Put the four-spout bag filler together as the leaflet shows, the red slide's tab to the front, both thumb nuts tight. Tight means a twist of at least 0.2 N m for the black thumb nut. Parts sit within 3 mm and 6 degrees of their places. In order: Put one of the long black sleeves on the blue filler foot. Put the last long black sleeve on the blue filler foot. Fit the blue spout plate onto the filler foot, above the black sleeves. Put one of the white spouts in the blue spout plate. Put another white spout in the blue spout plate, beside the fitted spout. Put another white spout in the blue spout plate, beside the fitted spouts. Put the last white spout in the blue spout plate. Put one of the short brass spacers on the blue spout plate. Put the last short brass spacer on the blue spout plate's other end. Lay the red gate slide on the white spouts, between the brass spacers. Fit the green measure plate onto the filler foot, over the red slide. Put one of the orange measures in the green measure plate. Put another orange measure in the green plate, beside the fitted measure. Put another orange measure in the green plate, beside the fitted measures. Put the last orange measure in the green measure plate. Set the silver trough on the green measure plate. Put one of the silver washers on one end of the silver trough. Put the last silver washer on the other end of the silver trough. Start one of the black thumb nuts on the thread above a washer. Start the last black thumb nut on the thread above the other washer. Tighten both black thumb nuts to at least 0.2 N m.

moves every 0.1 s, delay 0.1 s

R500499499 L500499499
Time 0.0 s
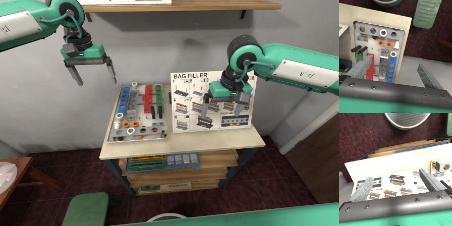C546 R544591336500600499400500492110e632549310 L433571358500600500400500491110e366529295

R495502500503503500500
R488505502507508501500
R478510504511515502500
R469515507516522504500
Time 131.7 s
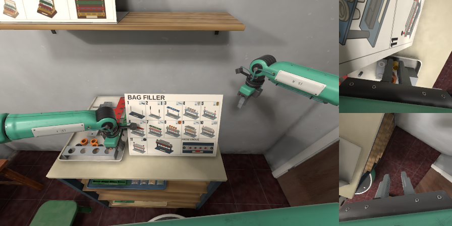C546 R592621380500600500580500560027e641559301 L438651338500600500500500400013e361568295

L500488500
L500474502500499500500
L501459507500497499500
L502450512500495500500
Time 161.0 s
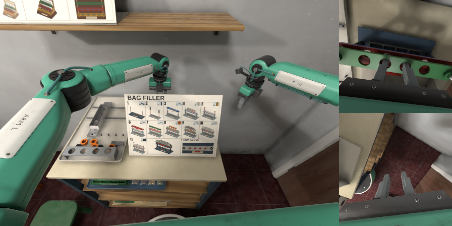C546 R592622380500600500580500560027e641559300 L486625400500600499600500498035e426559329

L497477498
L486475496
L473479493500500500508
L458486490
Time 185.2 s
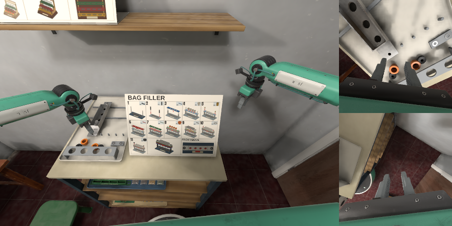C546 R592622380500600500580500560027e641559301 L396639354500600501571500429043e348560277

L487518484
L495514493
L498507498
hold
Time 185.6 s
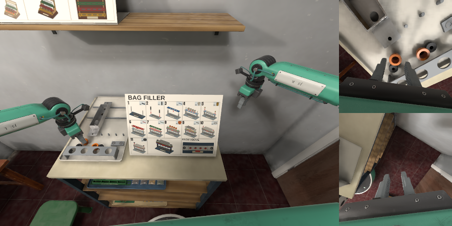C546 R592621380500600500580500560027e641559301 L389646346500600500571500429043e345562270

hold
hold
hold
hold
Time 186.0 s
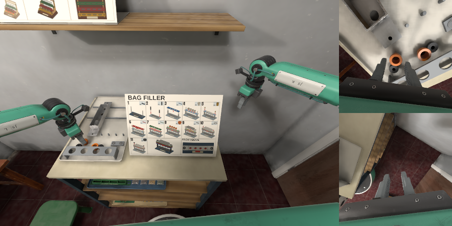C546 R592621380500600500580500560027e641559301 L389647346500600500571500429043e345562270

L502499500
hold
hold
hold
L500505499
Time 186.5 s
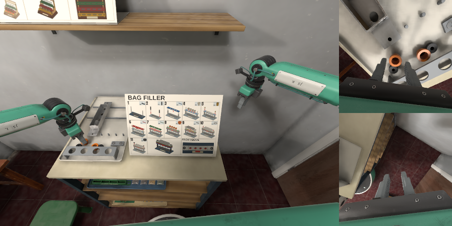C546 R592622380500600500580500560027e641559301 L389647347500600500571500429043e345562270

L500510500
L501511500
L501507499
L500503499
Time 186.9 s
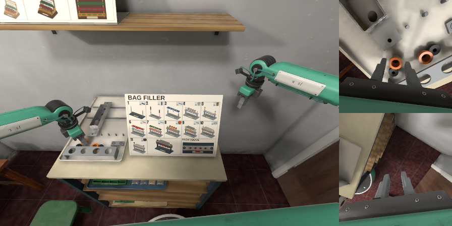C546 R592621380500600500580500560027e641559301 L390650347500600500571500429043e345564271

L500501499
hold
hold
L500499499500500500460
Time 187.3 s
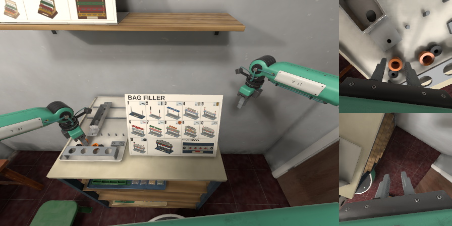C546 R592621380500600500580500560027e641559301 L390651347500600500571500429043e346564271

L500499499500500500460
L500499499500500500460
L500499499500500500490
L500499499500500500490
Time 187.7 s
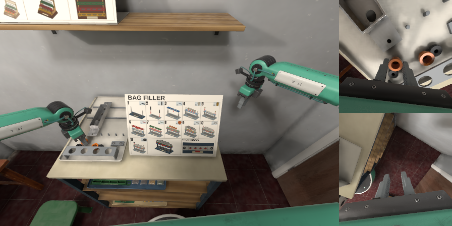C546 R592621380500600500580500560027e641559301 L390651347500600500571500429032e346564271

L500499499500500500490
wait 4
L501487503
L502476509
L504473525e509492519
L507476540e517493533
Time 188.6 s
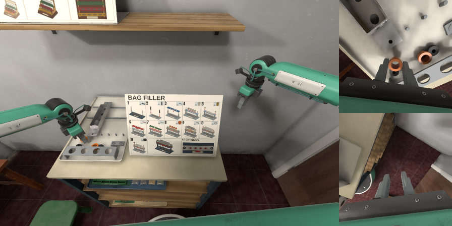C546 R592621380500600500580500560027e641559301 L390647349500600500571500429032e346563272

L513479549e523494541
L517481550e527497543
L523480548e530496542
L528479545501501500500e532495540
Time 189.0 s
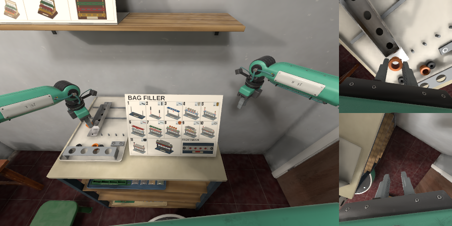C546 R592622380500600500580500560027e641559301 L395638368500600500571499429032e354560287

L535480539e535495540
L541480533
L546479526
L550479518
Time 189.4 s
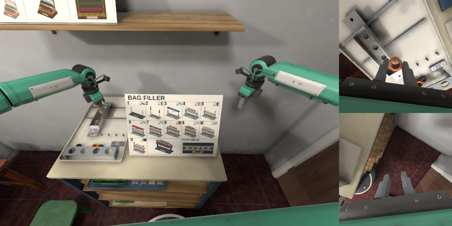C546 R592622380500600500580500560027e641559301 L409629385500600500570500429032e368558303

L552479512
L553480508
L553481506
L554481504
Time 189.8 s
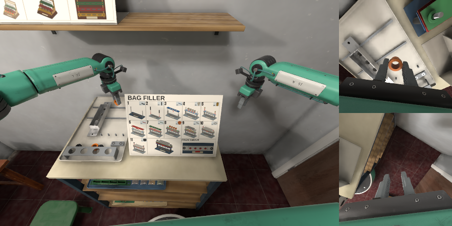C546 R592622380500600500580500560027e641559301 L430621391500600500570500429032e381555313

L552481502
L550484502e536491517
L550491503
L552498506501501500500
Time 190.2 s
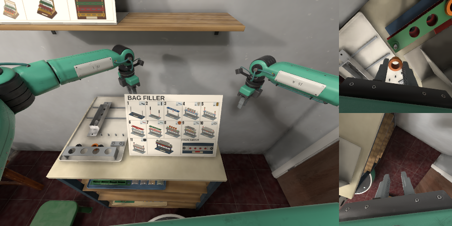C546 R592622380500600500580500560027e641559300 L453614393500600500570500429032e394551320

L551505510
L548508513
L536508510
L523506506
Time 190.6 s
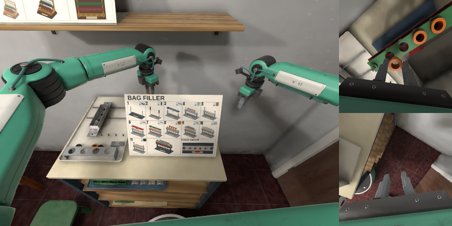C546 R592622380500600500580500560027e641559300 L474615398500600500570500428032e414553327

L509503502
hold
hold
hold
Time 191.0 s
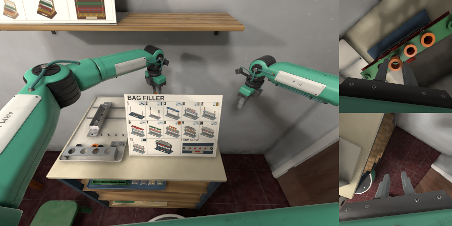C546 R592622380500600500580500560027e641559301 L481617400500600501570501428032e420554329

hold
hold
hold
L498498498
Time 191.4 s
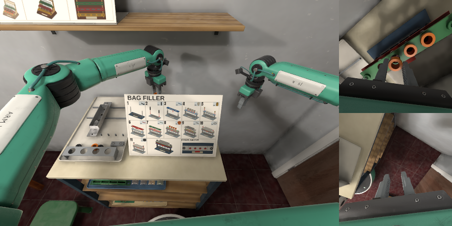C546 R592622380500600500580500560027e641559300 L481617400500600501570501428032e420554328

hold
hold
hold
L499504499
L499508499
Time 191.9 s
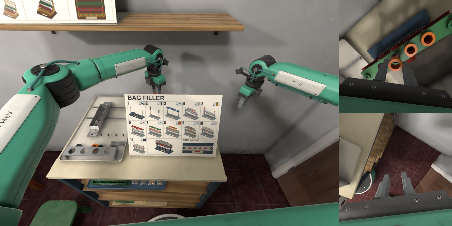C546 R592622380500600500580500560027e641559301 L480617400500600501570501428032e420554328

L499509499
L500506499
L500503499
hold
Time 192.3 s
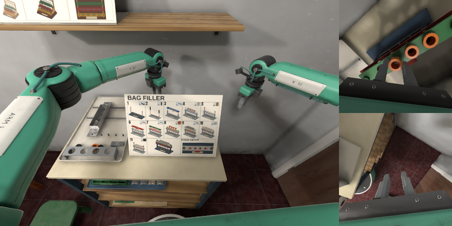C546 R592622380500600500580500560027e641559301 L480620400500600501570501428032e420556329

hold
L500500499
L500497499
hold
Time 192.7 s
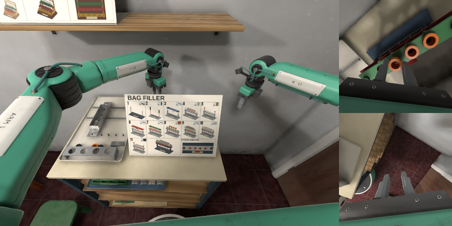C546 R592622380500600500580500560027e641559301 L481620400500600501570501428032e421556329

hold
L499500498
L499501498
L499502498
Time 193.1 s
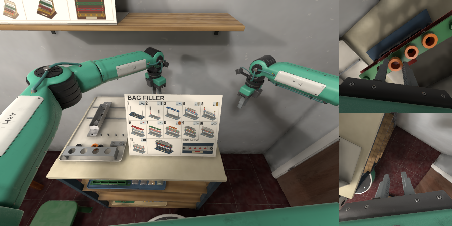C546 R592622380500600500580500560027e641559301 L481620400500600501570501428032e421556329

L499502499
hold
hold
L499499498
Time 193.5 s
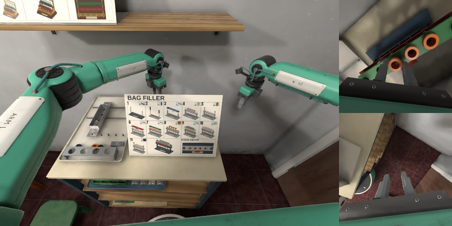C546 R592622380500600500580500560027e641559300 L481621400500600501570501428032e421556329

hold
hold
L499501499
L499504499
L499505498
